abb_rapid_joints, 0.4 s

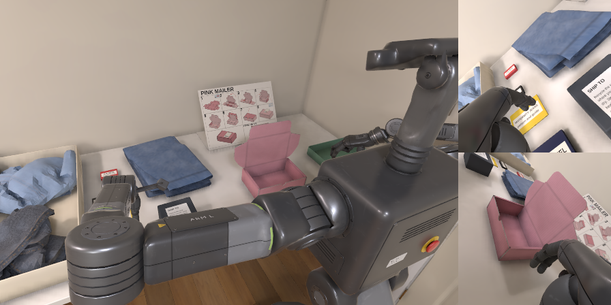R joints 54 94 -68 123 108 -32 -33, 362 -307 154, 12 14 -98, 66 73 18, 60, tips 15 9 124, 24 85 125, 7 84 125, -10 40 66, -21 39 60. L joints 23 102 -43 107 90 -30 9, 390 498 141, 0 -1 -100, -100 7 0, 96, tips 15 12 123, 24 -105 125, 6 -106 126, -10 -41 66, -21 -39 60. Torso joints 317. Base. Camera -254 503 791, 74 -36 -57, -41 -91 5
T_ROB_R: MoveAbsJ [53.9,93.5,-68.2,122.8,107.9,-32.1,-33.2], vmax, fine, tool0;
T_ROB_R: g_MoveTo 60.0;
T_ROB_R: Set_thumb [15.3,9.4,124.4];
T_ROB_R: Set_index [23.5,84.8,125.3];
T_ROB_R: Set_middle [6.8,84.1,125.1];
T_ROB_R: Set_ring [-9.6,39.8,65.9];
T_ROB_R: Set_little [-21.2,38.7,59.8];
T_ROB_L: MoveAbsJ [22.9,102.2,-43.3,106.9,90.0,-29.8,8.8], vmax, fine, tool0;
T_ROB_L: g_MoveTo 96.0;
T_ROB_L: Set_thumb [14.9,12.0,123.0];
T_ROB_L: Set_index [24.0,-105.2,124.5];
T_ROB_L: Set_middle [6.5,-105.7,125.6];
T_ROB_L: Set_ring [-9.7,-40.6,66.1];
T_ROB_L: Set_little [-21.5,-39.2,59.5];
Set_torso [317.1];
Set_base [0.0,0.0,0.0];

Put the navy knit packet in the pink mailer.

T_ROB_R: MoveAbsJ [53.9,93.5,-68.2,122.8,107.9,-32.2,-33.2], vmax, fine, tool0;
T_ROB_R: g_MoveTo 60.3;
T_ROB_R: Set_thumb [15.3,9.8,124.4];
T_ROB_R: Set_index [23.6,84.5,125.4];
T_ROB_R: Set_little [-21.0,38.6,59.8];
T_ROB_L: MoveAbsJ [20.9,98.4,-49.6,97.3,92.8,-22.3,3.3], vmax, fine, tool0;
T_ROB_L: Set_thumb [14.9,12.1,123.4];
T_ROB_L: Set_index [24.0,-106.2,124.4];
T_ROB_L: Set_middle [6.4,-105.9,125.6];
T_ROB_L: Set_ring [-9.7,-40.8,65.8];
T_ROB_L: Set_little [-21.1,-39.1,59.2];
